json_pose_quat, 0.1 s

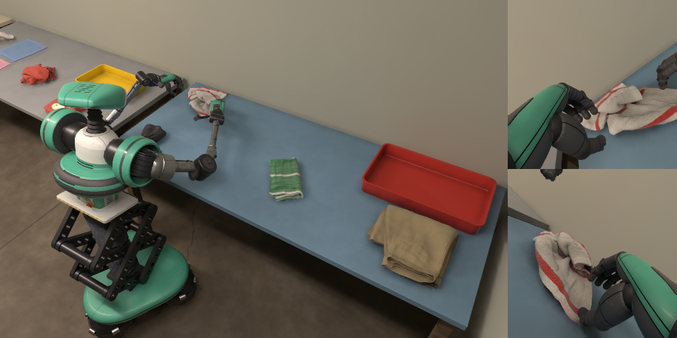R 764 -70 33, 47 34 -81, 68 44 58, 45, tips 15 17 124, 21 77 125, 4 77 126, -13 78 121, -28 79 109. L 712 125 143, 36 -15 -92, -91 15 -38, 35, tips 15 -22 124, 21 -72 125, 4 -72 125, -12 -73 122, -27 -74 109. Base. Camera -672 -1183 1296, 62 38 -68, 50 -87 -3
{"right": {"position": [0.764, -0.070, 0.033], "rotation": [0.134, 0.452, 0.838, 0.276], "gripper": 0.045, "thumb": [0.015, 0.017, 0.124], "index": [0.021, 0.077, 0.125], "middle": [0.004, 0.077, 0.126], "ring": [-0.013, 0.078, 0.121], "little": [-0.028, 0.079, 0.109]}, "left": {"position": [0.712, 0.125, 0.143], "rotation": [0.092, -0.627, 0.754, -0.174], "gripper": 0.035, "thumb": [0.015, -0.022, 0.124], "index": [0.021, -0.072, 0.125], "middle": [0.004, -0.072, 0.125], "ring": [-0.012, -0.073, 0.122], "little": [-0.027, -0.074, 0.109]}, "base": [0.000, 0.000, 0.000]}

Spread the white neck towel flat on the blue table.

{"right": {"position": [0.763, -0.070, 0.026], "rotation": [0.132, 0.452, 0.839, 0.274], "gripper": 0.053, "thumb": [0.015, 0.009, 0.124], "index": [0.021, 0.075, 0.125], "middle": [0.004, 0.074, 0.126], "ring": [-0.013, 0.076, 0.121], "little": [-0.028, 0.077, 0.109]}, "left": {"position": [0.713, 0.124, 0.143], "index": [0.021, -0.072, 0.126], "middle": [0.004, -0.072, 0.126], "ring": [-0.013, -0.073, 0.122]}}
